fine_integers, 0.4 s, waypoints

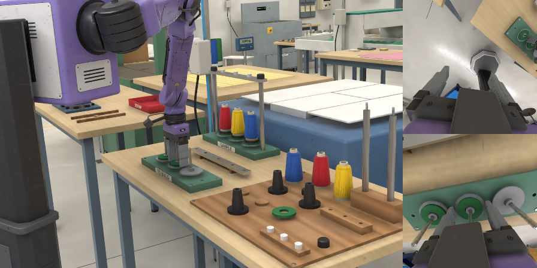R 459 -56 39, -1 -1 -100, -42 -91 1, 71. L 360 330 363, 0 0 -100, 0 -100 0, 94. Base. Camera -784 -1088 534, 77 58 -25, 59 -81 -6
45888,-5554,3944,30586,-6802,-87,7110,36041,33004,36346,31414,-3,13,9400,0,0,0

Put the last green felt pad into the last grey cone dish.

45892,-5909,11352,30587,-6811,-91,7110,36032,32970,36359,31415,-3,13,9400,-20,1,-1
